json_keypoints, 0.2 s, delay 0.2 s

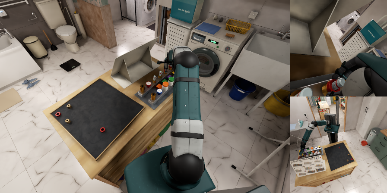R 740 -267 85, 0 0 -100, 92 -38 1, 26, tips 16 25 125, 24 66 126, 6 66 125. Base. Head -18 52. Camera 11 150 778, 59 -19 -79, -31 -95 0
{"arm": {"points": [739.1, -266.3, 204.7, 718.5, -257.8, 84.6, 760.8, -275.4, 84.8], "thumb": [15.8, 24.6, 124.7], "index": [24.4, 65.6, 125.7], "middle": [6.4, 65.5, 125.5]}, "base": [0.0, 0.0, 0.000], "head": [-0.317, 0.904]}

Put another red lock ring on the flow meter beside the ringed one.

{"arm": {"points": [739.3, -265.9, 203.7, 709.5, -253.6, 83.5, 770.0, -278.7, 83.8], "thumb": [15.6, 16.7, 124.6], "index": [23.8, 77.4, 125.6], "middle": [6.4, 76.7, 125.3]}, "base": [0.1, 0.0, 0.000]}
